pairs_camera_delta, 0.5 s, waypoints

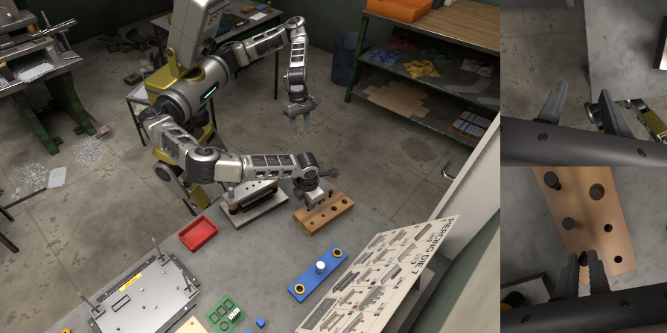R 198 126 1067, 19 61 77, 46 63 -62, 14. L 190 -139 1213, 15 82 55, -89 35 -28, 43. Base. Camera 935, -3 -69 -73

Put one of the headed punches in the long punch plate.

R: position x=-17 y=-52 z=-52 rotation rx=+0.0 ry=+0.0 rz=-0.1 grip=-7 | base forward=+0 left=+0 turn_left=+0.0
